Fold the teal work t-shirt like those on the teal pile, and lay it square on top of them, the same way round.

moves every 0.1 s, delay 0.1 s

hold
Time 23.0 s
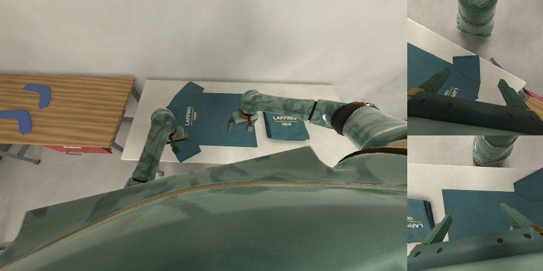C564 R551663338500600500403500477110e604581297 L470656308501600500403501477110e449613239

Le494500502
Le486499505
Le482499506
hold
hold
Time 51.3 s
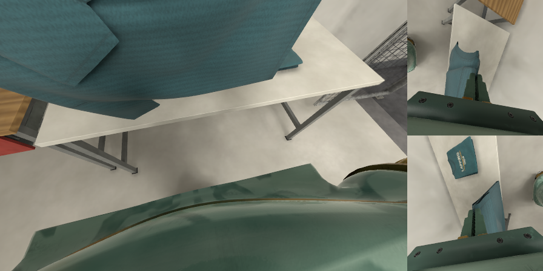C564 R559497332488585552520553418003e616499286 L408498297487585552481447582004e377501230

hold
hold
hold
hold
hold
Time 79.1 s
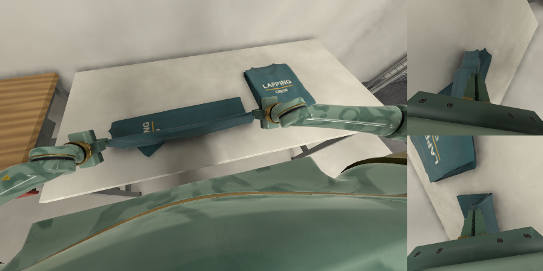C564 R559628336486579560518561423003e630561277 L407628300486579560482439577004e371564213

R504513485 L503513484
R504513485 L503513484
R503513486 L504513485
R503514486 L504514485
R503514486 L504514485
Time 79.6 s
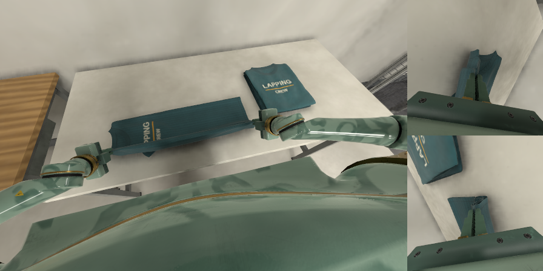C564 R560635328486579560518561423003e631563274 L409636292486579560482439577004e371564210

R503514485 L503513484
R503514486 L503514485
R503513487 L503514485
R503513488 L503513487
R503512488 L503512488
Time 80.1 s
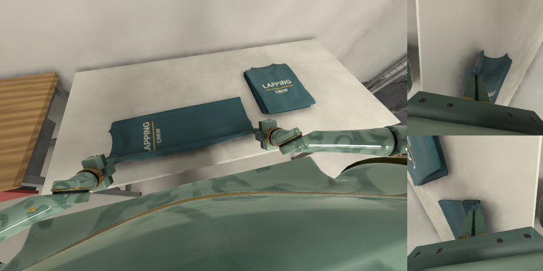C564 R562643321486579560518561423003e631565271 L411644284486579560482439577004e372566207

R503509491 L502510491
R502506494 L501507494
L501503497
R500501499
hold
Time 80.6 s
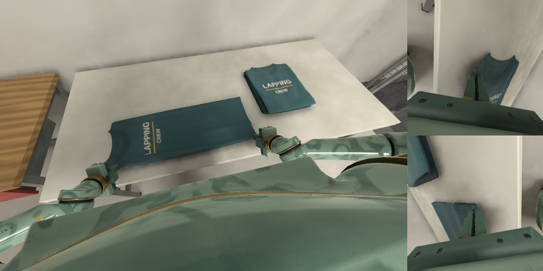C564 R563647317486579560518561423003e631566270 L412648281486579560482439577004e373567206

hold
hold
hold
hold
R500499501 L499500501
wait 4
R500500500500500500515 L500500500500500500515
hold
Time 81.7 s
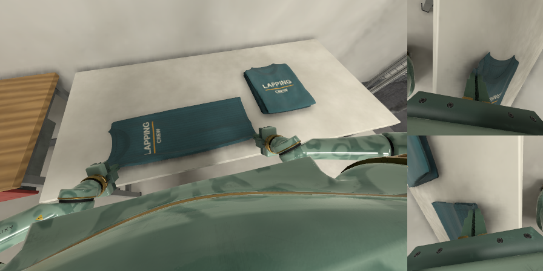C564 R563647318486579560518561423005e631566270 L411648281486579560482439577004e373567206

hold
hold
hold
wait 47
R501496497 L501496497
R502490492 L502490492
